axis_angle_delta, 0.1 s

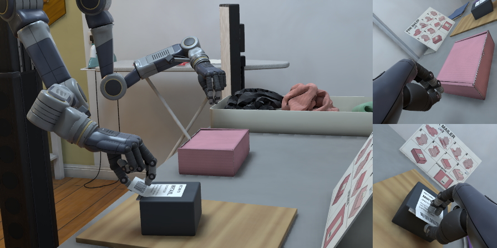R 524 -487 867, 34 6 -94, 92 17 34, 23, tips 15 26 125, 24 63 126, 6 66 125, -10 40 66, -21 39 60. L 491 190 914, 23 -25 -94, -64 69 -34, 0, tips 15 -45 123, 24 -52 125, 5 -53 125, -10 -41 60, -22 -40 55. Base. Camera 973 -1471 1225, -32 92 -22, 95 32 -4

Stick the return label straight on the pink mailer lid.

right position: -0.4 -0.1 -0.2; gripper: 1.2; thumb: 0.0 0.6 0.0; index: 0.0 -0.7 0.0; middle: 0.0 -0.5 0.0; ring: 0.0 0.0 0.0; little: 0.0 0.0 0.0
left position: 0.0 0.0 0.0; thumb: 0.0 -0.1 0.0; index: 0.0 0.1 0.0; middle: 0.0 0.1 0.0; ring: 0.0 0.0 0.0; little: 0.0 0.0 0.0
base: 0.0 0.0 0.0
